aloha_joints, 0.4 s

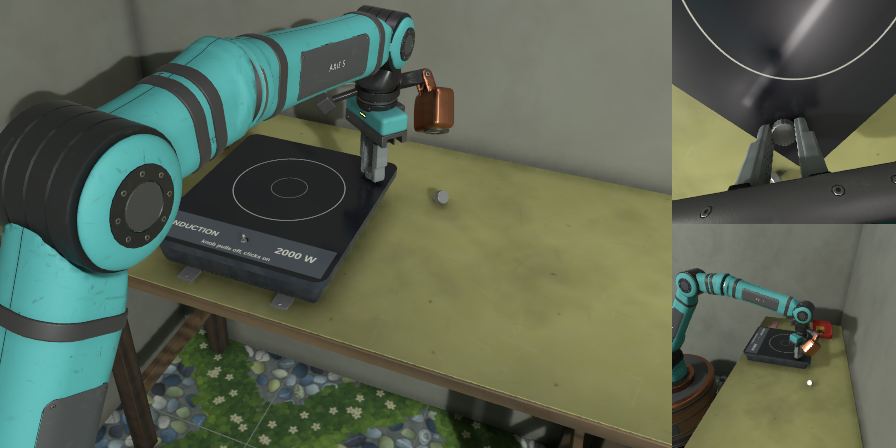R joints -16 25 75 0 80 31, 868 234 78, 0 0 -100, 26 96 0, 23. Base. Camera 175 -365 639, 57 56 -59, 71 -70 1
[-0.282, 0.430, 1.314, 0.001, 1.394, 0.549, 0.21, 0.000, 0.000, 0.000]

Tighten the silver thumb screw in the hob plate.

[-0.281, 0.431, 1.314, 0.001, 1.393, 1.526, 0.00, 0.000, 0.000, 0.000]
